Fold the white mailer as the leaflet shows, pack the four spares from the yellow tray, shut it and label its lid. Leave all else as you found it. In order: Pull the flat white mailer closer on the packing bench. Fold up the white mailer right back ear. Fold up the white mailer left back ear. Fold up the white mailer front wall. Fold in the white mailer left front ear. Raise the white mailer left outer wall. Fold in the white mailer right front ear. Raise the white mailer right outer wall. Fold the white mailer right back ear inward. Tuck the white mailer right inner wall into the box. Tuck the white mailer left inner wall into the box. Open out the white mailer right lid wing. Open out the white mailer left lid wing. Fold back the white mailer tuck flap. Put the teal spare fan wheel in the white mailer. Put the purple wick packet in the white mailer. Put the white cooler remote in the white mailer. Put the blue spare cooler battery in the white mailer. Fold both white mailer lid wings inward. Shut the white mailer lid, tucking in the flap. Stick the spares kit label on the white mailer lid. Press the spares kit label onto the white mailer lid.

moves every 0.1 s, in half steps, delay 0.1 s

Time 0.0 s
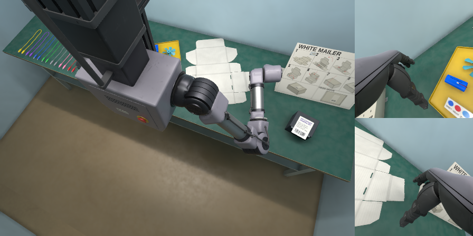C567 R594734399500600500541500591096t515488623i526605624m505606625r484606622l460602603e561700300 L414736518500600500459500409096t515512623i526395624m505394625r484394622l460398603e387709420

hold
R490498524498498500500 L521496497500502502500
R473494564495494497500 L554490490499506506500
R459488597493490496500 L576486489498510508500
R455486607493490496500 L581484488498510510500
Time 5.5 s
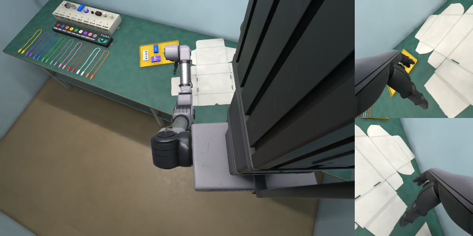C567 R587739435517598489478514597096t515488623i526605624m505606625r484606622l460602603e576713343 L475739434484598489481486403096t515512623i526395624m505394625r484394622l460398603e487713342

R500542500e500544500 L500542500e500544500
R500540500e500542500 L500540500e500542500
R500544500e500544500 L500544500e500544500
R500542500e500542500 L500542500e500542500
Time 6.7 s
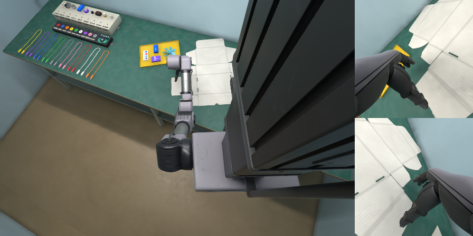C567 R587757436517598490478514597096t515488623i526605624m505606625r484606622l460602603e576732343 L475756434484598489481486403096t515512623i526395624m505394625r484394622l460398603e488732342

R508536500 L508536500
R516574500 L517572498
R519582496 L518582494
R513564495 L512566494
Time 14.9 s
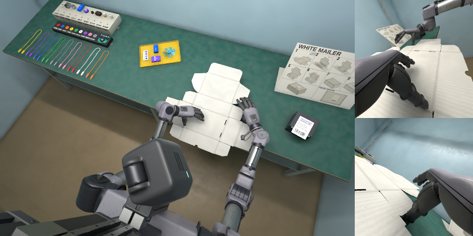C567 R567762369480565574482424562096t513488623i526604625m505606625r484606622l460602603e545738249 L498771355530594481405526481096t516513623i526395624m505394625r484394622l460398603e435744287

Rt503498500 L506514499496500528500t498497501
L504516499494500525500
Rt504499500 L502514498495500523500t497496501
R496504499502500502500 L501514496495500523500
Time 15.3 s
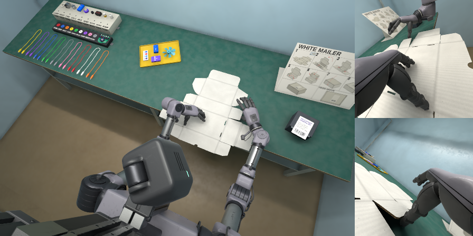C567 R567762369480565574482424562096t514488623i526604625m505606625r484606622l460602603e545738249 L499773355511597478402506480096t516514622i526395624m505394625r484393622l460398603e444739289

L499518496495500523500t500499500
L499522496492500525500t501501500
L495524495491500521500t501502500m500499501
Rt504499500 L493528494r500500501
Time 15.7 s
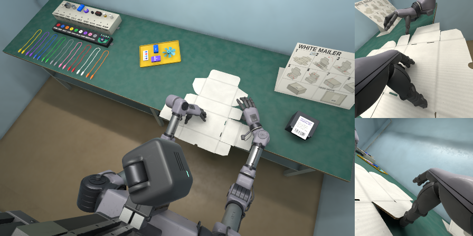C567 R568762369480565574483424562096t514488623i526604625m505606625r484606622l460602603e545738249 L500771356500597478402495481096t514511623i526395624m505395625r484394621l460398603e449736290

L491530494491498512500m500498501r500499501
hold
Lm500497501
R490504500500500502500
R483502504500498502500 Lr500498501
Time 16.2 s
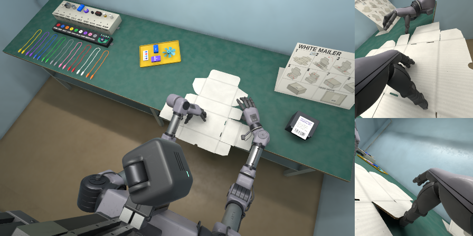C567 R568762369480565574482424562096t515488623i526604625m505606625r484606622l460602603e545738249 L500771356499597478402495481096t515512623i526395624m505395625r484395622l460398603e450736290

R477492509494490499500 Lm500496500r500498500
R473478512488480497500
R463462518484474496500 Lr500497500
R452456522482474496500t506504502 Lm500496500
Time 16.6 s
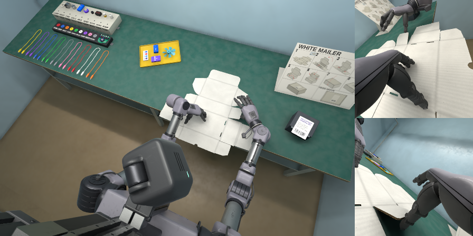C567 R564759370475570567474428565096t513484621i526604625m505606625r484606622l460602603e545736252 L500771356499598478402495481096t515512623i526395624m505395625r484394622l460398603e450736290

R440462527481474494500t506505502
R434472528481476492500t505505502
R431486531482484490500 Lm500496500r500498500
R435500534484496490500t501503501
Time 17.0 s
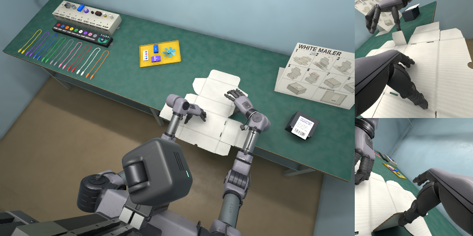C567 R551753376468579552458439567096t519487623i526604625m505606625r484606622l460602603e542729263 L500771356499598478402495481096t515512623i526395624m505394625r484394622l460398603e450736290

R439516533485508493500t500503501
R443530534487516493500t499502501
R455548527491522496500t498502501 Lr500498499
R468552521495528497500
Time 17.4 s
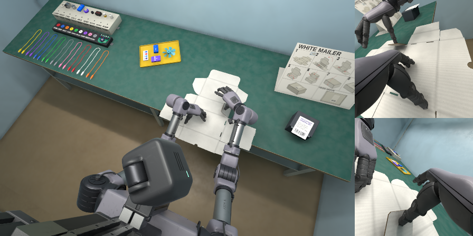C567 R539757382475586545460449576096t518489623i526604625m505606625r484606622l460602603e531726270 L499771356499598478402495481096t515512623i526395624m505393625r484393622l460398603e450736290

R483540512498522498500t499501501
R493518505t499501501
Rt499500500 Lr500499500
Lm500497501
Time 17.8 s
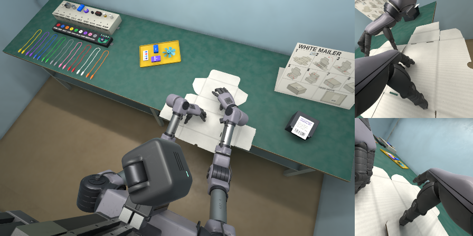C567 R536764385482587546468450581096t516489623i526604625m505606625r484606622l460602603e523728270 L499771356499597477402495481096t515512623i526395624m505393625r484393621l460398603e449736290

Rt499500500
Rt498500500 Lr500499501
R508494494500494500500t498499500
R520466484502480502500
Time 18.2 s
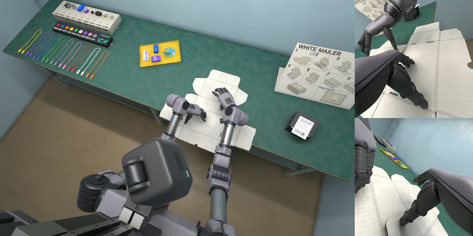C567 R536764385482587546468450581096t516489623i526604625m505606625r484606622l460602603e523728270 L500771356499597477402495481096t515512623i526395624m505394625r484393622l460398603e449736290

R542444471505470503500 Lm500497501
R563446459511474507500t500499500 Lr500501500
R569460442513486507500 L493516496494496509500
R555476420505500503500 L487484501497496495500
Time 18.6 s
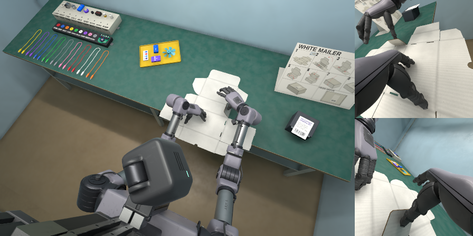C567 R545754379472584547457445572096t514488623i526604625m505606625r484606622l460602603e534726269 L500771356499597477402495481096t515512623i526395624m505394625r484394622l460398603e449736290

R531488402498510502500 L479458518504496482500
R502500402491512502500 L470452549512498474500m500501500
R477512411485506503500 L467468572519498472500m500503499
R450528425480496506500 L467480581521496470500
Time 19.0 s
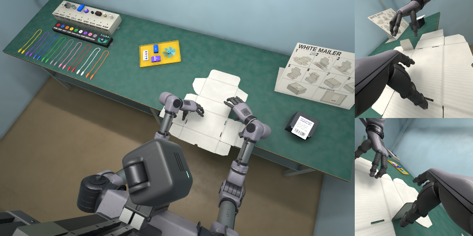C567 R550752359474585546461447575096t514488623i526604625m505606625r484606622l460602603e537738253 L496764362514598483403511480096t515512623i526395624m505391626r484394622l460398603e443738293

R429538434479486512500 L467484581523496470500
R420544438476482513500 L465486580524496469500
R422544445477482511500 L465486580524496469500
R440546459480486508500 L470488575522494468500
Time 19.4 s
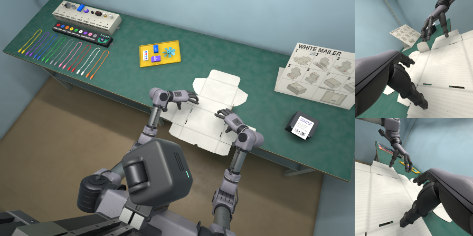C567 R536759345465589530458456579096t515488623i526604625m505606625r484606622l460602603e529745244 L490760380536593500408535481096t515512623i526395624m505393625r484393622l460398603e429737301

R461548475483492504500 L478490569519488470500
R481544492486496499500 L485494556515482469500
R494534499491498496500 L491498549513480468500
R500520502 L493502548511478470500
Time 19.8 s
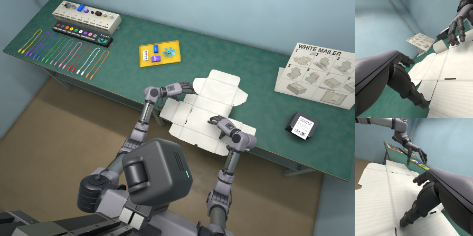C567 R528768340462591518454465581096t515487623i526604625m505606625r484606622l460602603e522747243 L486758394555582515420557479096t515512623i526395624m505393625r484393622l460398603e419735307

R500510500498500500500 L496502544511478470500
L497504540509480471500
L499514531507484477500
L506528518506488485500
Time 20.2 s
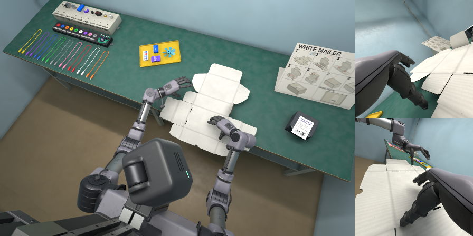C567 R529770340463591516454466582096t515488623i526604625m505606625r484606622l460602603e522747244 L486758404567568529438573473096t515512623i526395624m505393625r484393622l460398603e415735308

L512536503
L515522495
L516508493
L519504488
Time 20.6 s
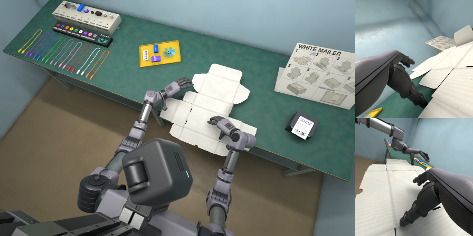C567 R528770340463591516454467582096t515488623i526604625m505606625r484606622l460602603e522747244 L488762405569564533442577472096t515512623i526395624m505393625r484393622l460398603e417733309

L524504487t501501500
Rt500501500 L526502485
R500504500496500499500 L521502488
R497510503485500493500 L512502491
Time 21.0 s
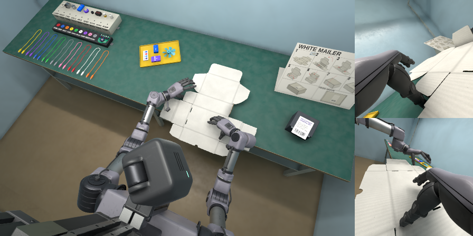C567 R529770340463592516453467582096t515488623i526604625m505606625r484606622l460602603e522747244 L492762403569565533442576472096t514512623i526395624m505393625r484393622l460398603e419735307

R494514507478500487500 Lt503501500
R494514509475500486500
R497514505476500486500
R497514503476500486500
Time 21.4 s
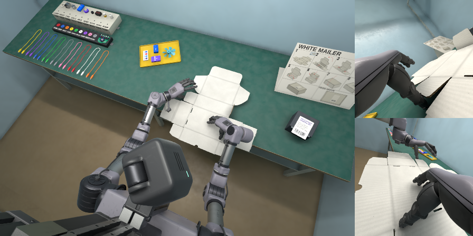C567 R528772341471596501452485586096t516486622i526604625m505606625r484606622l460602603e518744251 L493762402569565533442576472096t514512623i526395624m505393625r484393622l460398603e420735307

R496516501478500487500t498503501 Lt503501500
R496514501478500489500
R497516497478500489500
R497520497476500490500t500499500
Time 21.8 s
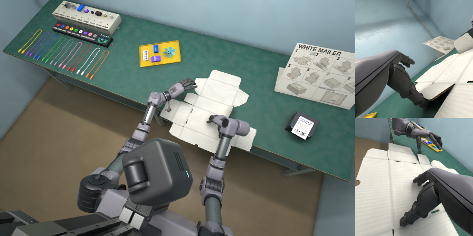C567 R528772342480597489451500587096t515489623i526604625m505606625r484606621l460602603e515739258 L493762402569565533442576472096t514512623i526395624m505393625r484393622l460398603e420735307

R497524495478500491500t500499500
Rm500502501
R500530490 Lt503501500
hold
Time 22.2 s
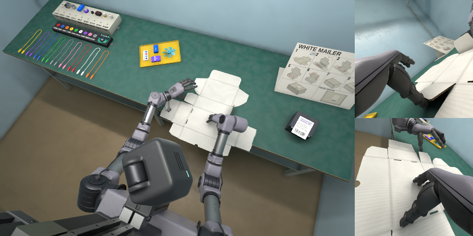C567 R528771343484597484450506587096t515488623i526604625m505604625r484605621l460602603e513737261 L493762403569565533442576472096t515512623i526395624m505393625r484393622l460398603e420735307

R500530490484502498500m500504501r500502501
hold
hold
Rm500505500r500503500 L508502494
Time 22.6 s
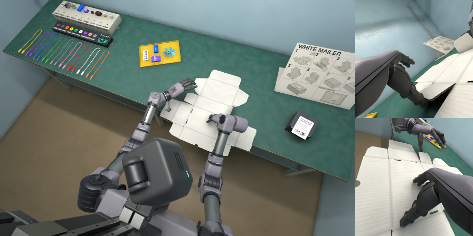C567 R528771343484597484450506587096t515488623i526604625m505605626r484605622l460602603e513737261 L493762403569565533441576473096t515512623i526395624m505393625r484393622l460398603e420735307

L514500491498504500500
L521488488497512505500
Rm500505500 L527474488493520511500t505500500
Rm500506500r500503499 L539460482493526515500t506498501
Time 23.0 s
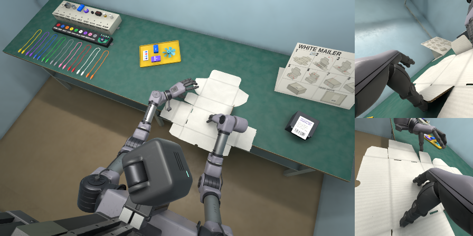C567 R528771343484598484450506587096t515488623i526604625m505605626r484605622l460602603e513737261 L496761401568567529437574475096t513516622i526395624m505393625r484393622l460398603e422734308

L551458477492528519500t506496502
Rr500504499 L560462473494526519500t505496502
Rm500506500 L564474472496522519500
L566490470496512519500t501496501
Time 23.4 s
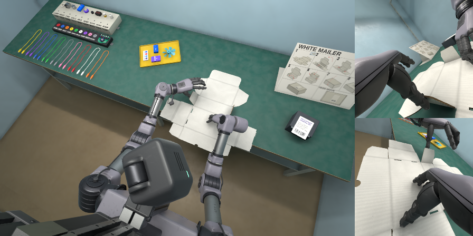C567 R528771343484597484450506587096t515488623i526604625m505606625r484606622l460602603e513737261 L506753396562577513424564485096t518514623i526395624m505393625r484393622l460398603e430727313

L568502473496502519500t500497501
Rm500506500 L565520476496492518500t499497501
L560534481497484514500t499497501
L548548486498476508500t498497501
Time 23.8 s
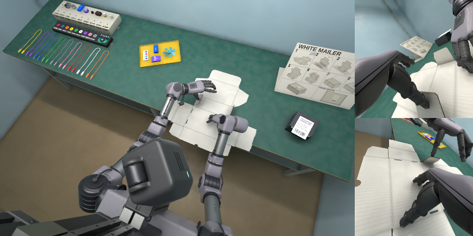C567 R528771343484597484450506587096t515488623i526604625m505606625r484607622l460602603e513737261 L520756391552585510417553484096t518513623i526395624m505393625r484393622l460398603e442723311

L535554490499472504500
Rm500506500 L517536496502482502500
L505516497502492500500t499499500
Rr500502500
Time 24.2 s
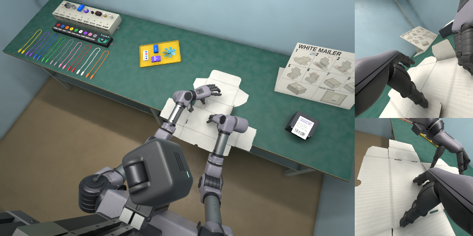C567 R528771342484597484450506587096t515488623i526604625m505607625r484607621l460602603e513737261 L526764390547587516418550471096t516511624i526395624m505393625r484393622l460398603e449725305

Rr500502500
L496500501500502500500t499500500
L480476506500516498500
L463450510501530496500t499501500
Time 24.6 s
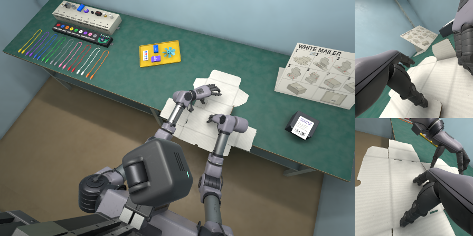C567 R528771342484597484450506587096t515488623i526604625m505607625r484607621l460602603e513737261 L526763389547587516418550472096t515510623i526395624m505393625r484393622l460398603e449726304

Rm500505501r500501500 L438444521502530490500
L419454522503522486500
Rr500501500 L405470505503506488500t500501500
R499528494486500499500 L402480480499494496500
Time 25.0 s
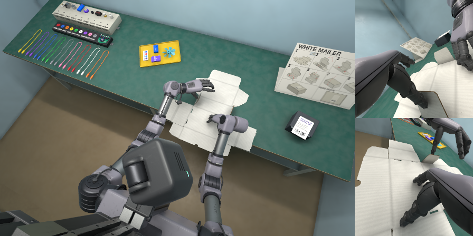C567 R528771343484597484450506587096t515488623i526604625m505606625r484606622l460602603e513737261 L513753393555583509418556488096t515511623i526395624m505393625r484393622l460398603e440723313

R506510493494496499500 L409494448498486502500
R513490499502490500500m500507500 L415496431500484502500
R522486509507480497500 L430502412501488496500
R530486519510470494500m500498499r500499500 L445504401503492488500
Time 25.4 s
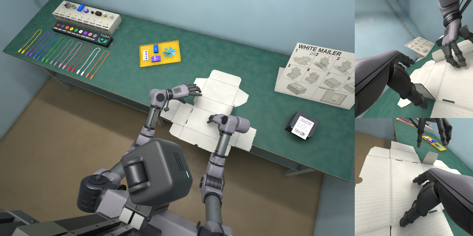C567 R529770343484598486445503584096t515488623i526604625m505612626r484607622l460602603e515737261 L494751382554583514419556480096t515512623i526395624m505393625r484393622l460398603e426739301

R534494522510466492500m500495500 L456504397504496482500
R532498520510464490500m500495500 L457506394504498481500
R530500519512464491500 L457510392504498481500
R528498519512466492500 L461510393505498479500
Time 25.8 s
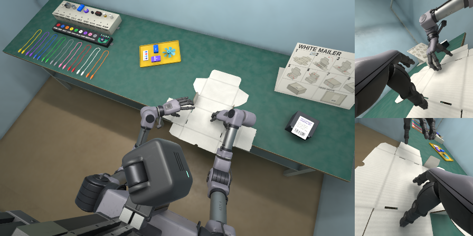C567 R537769347493599491426501567096t515488623i526604625m505607625r484606622l460602603e523732267 L485751361563576519427565479096t515512623i526395624m505393625r484393622l460398603e412751279

R532498520512466492500 L464516389505496477500
R529504517512470492500 L469520392505496477500
R520520511510478494500 L475530396506494475500
R509534506503488495500 L481542403508492473500
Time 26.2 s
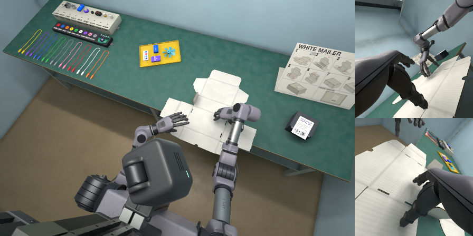C567 R543769351499600499413500548096t515488623i526604625m505607625r484606622l460602603e529725272 L479754339573564525439577481096t515512623i526395624m505393625r484393622l460398603e397754255

R502542502497496495500 L495564433508490475500
R500536502495500495500 L513582468507490477500
R502536500 L545570510506494485500
L563548531502498492500
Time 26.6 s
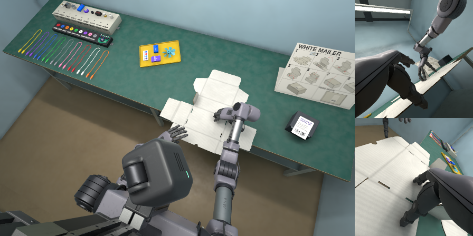C567 R544773353500600500410500544096t515488623i526604625m505608623r484606622l460602603e531721274 L480767328580549534455587481096t515512623i526395624m505393625r484393622l460398603e390752239

R499532494492504492500 L548524525
R497530493m500498504 L514510509500500500500
Ri500501500
Rm500497505
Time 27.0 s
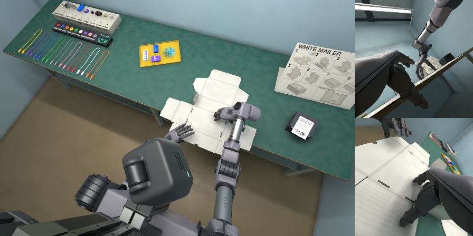C567 R544773353499600500410499544096t515487623i526605625m505608623r484606622l460602603e531721274 L488772332581547535457588482096t515512623i526395624m505393625r484393622l460398603e401754243

Ri500502499m500497505
Rm500496505
Ri500501500 L494500499
Ri500499500m500495504 L492500498
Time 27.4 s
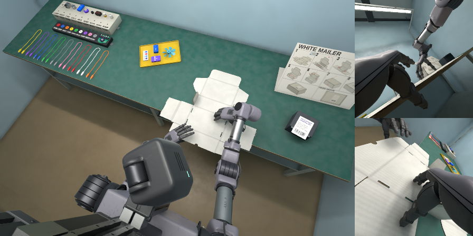C567 R544773353499600501410498544096t515488623i526606624m505608625r484606622l460602603e532721274 L488772332581547534457588482096t515512623i526395624m505393625r484393622l460398603e401754243

L492500498
hold
Rm500495503
hold
Rm500494503 L498488500500502502500
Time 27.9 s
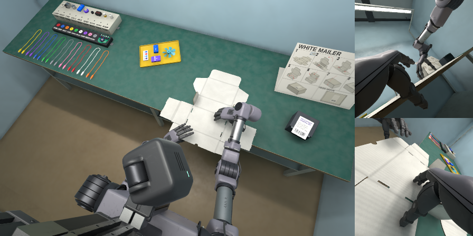C567 R544773353498600501410498544096t515488623i526605624m505608625r484606622l460602603e532721274 L487772332581547534457588482096t515512623i526395624m505393625r484393622l460398603e400754243

R496534491490504490500 L500456502498508508500
R496534489490502490500m500494503 L505430507494514515500
R497534487 L512422521493518523500
R495534487488500489500m500493503 L519428533491522529500
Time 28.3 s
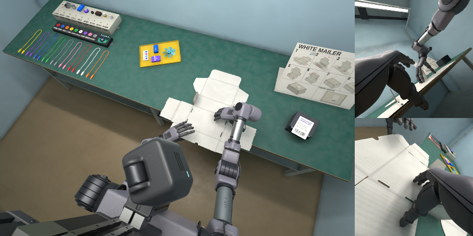C567 R544773353498600502410498543096t515488623i526605624m505608625r484606622l460602603e532722274 L488762333580553527449585483096t516515622i526395624m505393625r484393622l460398603e403754243

R493534484 L521446536493522531500t499496501
R494534482488498489500 L523462536493522531500
Rm500491503 L524472536495520532500t498496501
R494534480490498491500 L527480543495518532500t497496501
